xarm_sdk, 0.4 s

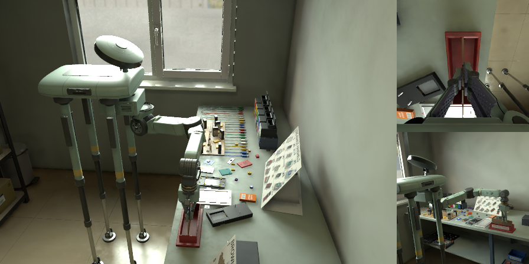R 534 -549 867, 0 0 -100, -100 2 0, 2. Base. Camera 639 -1603 1809, -6 89 -46, 100 6 0
arm.set_servo_cartesian([533.8, -549.0, 866.9, -179.9, 0.1, -91.0])
arm.set_gripper_position(14)
base.move(0.0, 0.0, 0.0)

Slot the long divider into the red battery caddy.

arm.set_servo_cartesian([534.4, -546.4, 856.6, -180.0, -0.1, -91.0])
arm.set_gripper_position(0)
base.move(0.1, -0.1, 0.0)
